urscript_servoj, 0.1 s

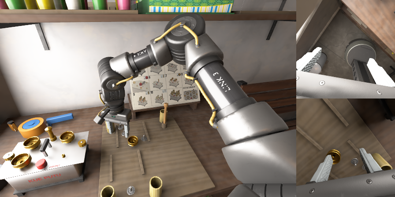R joints 121 18 -129 99 -58 25 -143, 549 -189 103, 0 0 -100, 77 64 1, 64. L joints -9 135 30 126 -72 44 155, 361 395 281, 0 0 -100, 10 -99 0, 110. Torso joints 602. Base. Head -34 32. Camera 124 -51 540, 70 -48 -53, -56 -83 0
servoj([2.1142, 0.3226, -2.2496, 1.7213, -1.0080, 0.4338, -2.4885]) # right
rq_move(106) # right
servoj([-0.1541, 2.3499, 0.5229, 2.1920, -1.2531, 0.7667, 2.7001]) # left
rq_move(0) # left
set_torso([0.602])
set_base([0.000, 0.000, 0.0000])
set_head([-0.6001, 0.5527])

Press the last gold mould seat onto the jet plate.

servoj([2.0742, 0.4259, -2.2573, 1.7892, -1.0286, 0.3498, -2.6753]) # right
servoj([-0.1564, 2.3500, 0.5225, 2.1918, -1.2525, 0.7643, 2.7003]) # left
